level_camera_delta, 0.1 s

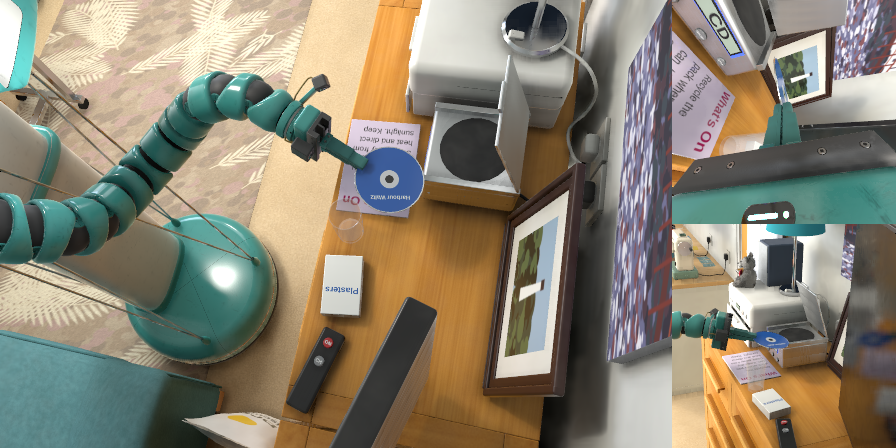R -82 908 440, 82 19 -54, 16 -98 -10, 0. Camera 2122, -13 93 34, 99 13 0

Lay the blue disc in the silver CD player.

R547500521502483503499
